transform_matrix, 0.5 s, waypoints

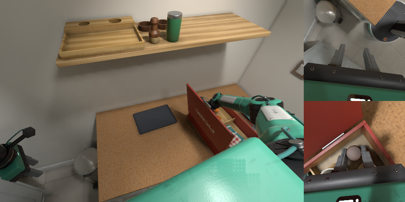R 550 -585 67, 22 42 -88, 89 -45 1, 31. L 446 288 368, 4 -11 -99, -94 -35 1, 44. Base. Head -24 48. Camera 128 -33 916, 61 -27 -75, -41 -91 0
right matrix: 0.395 0.892 0.218 0.550 0.789 -0.451 0.417 -0.585 0.471 0.008 -0.882 0.067; gripper: 0.031
left matrix: 0.346 -0.937 0.037 0.446 -0.931 -0.348 -0.113 0.288 0.118 0.005 -0.993 0.368; gripper: 0.044
base: 0.000 0.000 0.000
head: -0.418 0.839

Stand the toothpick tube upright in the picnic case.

right matrix: 0.395 0.893 0.217 0.550 0.790 -0.450 0.416 -0.586 0.470 0.007 -0.883 0.066; gripper: 0.046
left matrix: 0.346 -0.937 0.037 0.445 -0.931 -0.348 -0.113 0.288 0.118 0.005 -0.993 0.368
head: -0.417 0.841
